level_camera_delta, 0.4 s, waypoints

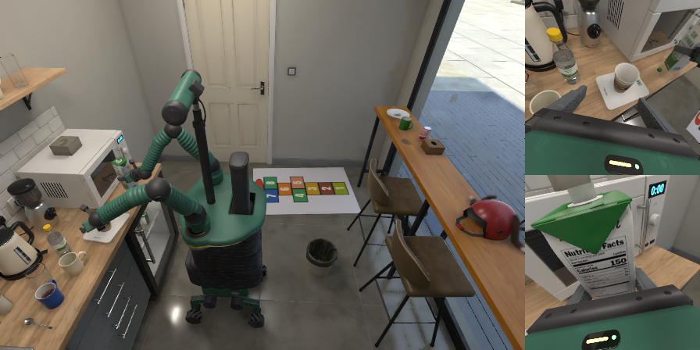R -859 1107 1369, -75 45 48, 51 -6 86, 67. L -822 1065 936, -52 69 50, 69 0 72, 110. Base. Camera 2176, 0 63 78, 100 0 0

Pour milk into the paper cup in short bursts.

R492505402522482491490 L500501499500500500500 B500500500
